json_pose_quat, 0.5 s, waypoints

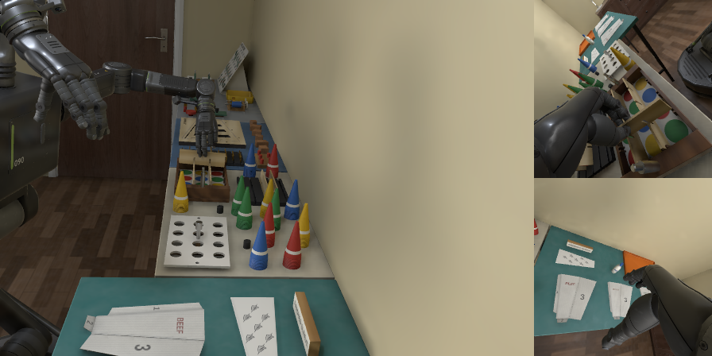R 400 -320 435, 0 0 -100, 99 -15 0, 96, tips 15 -12 123, 21 106 124, 4 106 125, -13 107 122, -28 104 102. L 378 528 100, 12 -5 -99, -24 97 -8, 0, tips 13 -40 124, 23 -53 125, 5 -53 125, -10 -43 56, -22 -42 51. Base. Camera 819 -1018 680, -12 92 -38, 98 17 10
{"right": {"position": [0.400, -0.320, 0.435], "rotation": [0.001, -0.758, -0.652, -0.001], "gripper": 0.096, "thumb": [0.015, -0.012, 0.123], "index": [0.021, 0.106, 0.124], "middle": [0.004, 0.106, 0.125], "ring": [-0.013, 0.107, 0.122], "little": [-0.028, 0.104, 0.102]}, "left": {"position": [0.378, 0.528, 0.100], "rotation": [0.055, -0.122, 0.991, -0.031], "gripper": 0.000, "thumb": [0.013, -0.040, 0.124], "index": [0.023, -0.053, 0.125], "middle": [0.005, -0.053, 0.125], "ring": [-0.010, -0.043, 0.056], "little": [-0.022, -0.042, 0.051]}, "base": [0.000, 0.000, 0.000]}

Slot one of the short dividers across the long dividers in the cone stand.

{"left": {"position": [0.378, 0.528, 0.088], "rotation": [0.060, -0.139, 0.988, -0.026], "thumb": [0.013, -0.061, 0.116], "index": [0.021, -0.043, 0.120], "middle": [0.005, -0.043, 0.120], "little": [-0.021, -0.042, 0.051]}}
